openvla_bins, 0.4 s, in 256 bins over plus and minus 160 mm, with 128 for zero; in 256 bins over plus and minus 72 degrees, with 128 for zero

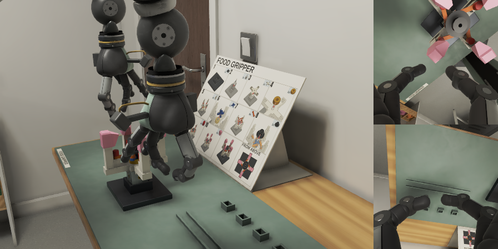R -25 86 673, 4 95 32, -66 -21 72, 14, tips 0 -17 129, 23 102 129, 0 15 131, -23 102 129. L -166 -40 986, 4 95 31, -40 30 -87, 30, tips 0 25 145, 23 -103 129, 0 -23 146, -23 -102 129. Base. Camera 479, -4 -95 -32

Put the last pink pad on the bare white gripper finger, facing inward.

128 128 128 128 128 128 29 128 128 128 128 128 128 128 128 128 128 128 128 86 117 202 127 76 111 60 128 128 128 128 128 128 128 128 128 128 128 128 128 128 128
